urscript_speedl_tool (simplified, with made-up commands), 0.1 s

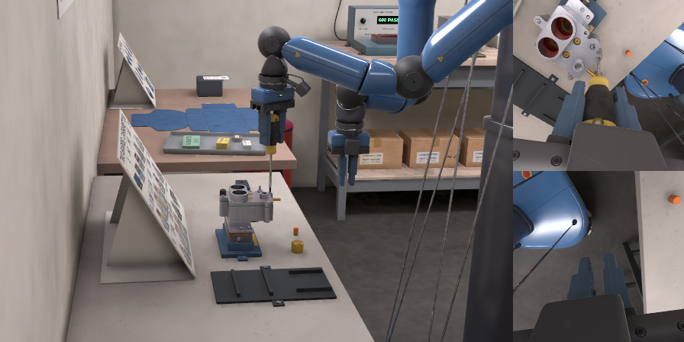R 237 614 1917, 0 100 1, -99 0 -13, 14. L 45 488 1830, 0 100 0, 78 0 62, 30. Base. Camera 746, 1 30 96, 100 -2 0

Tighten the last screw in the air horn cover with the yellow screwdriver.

right: speedl(in_tool([0.000, 0.000, 0.000, 0.00, 0.00, 0.00]), a=5)
right: rq_move(216)
left: speedl(in_tool([0.005, -0.001, -0.001, -0.02, 0.06, 0.52]), a=5)
left: rq_move(255)
set_base([0.000, 0.000, 0.00])
